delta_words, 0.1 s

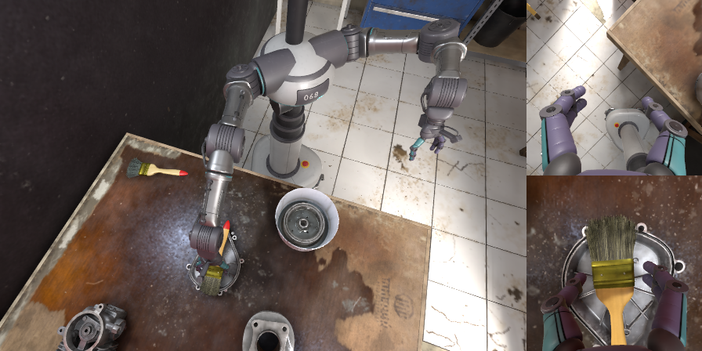R -146 757 62, -6 94 -34, -98 0 19, 59, tips 0 -36 96, 8 35 97, -8 35 97. L 414 603 340, 13 93 -35, -93 0 -36, 59, tips 0 35 96, 8 -35 97, -8 -34 97. Camera 796, -1 91 42, 100 1 0

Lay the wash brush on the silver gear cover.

R up 16 away 3 open 1t500499500i500501500m500500500 L right 0 open 1t500500500i500500500m500500500
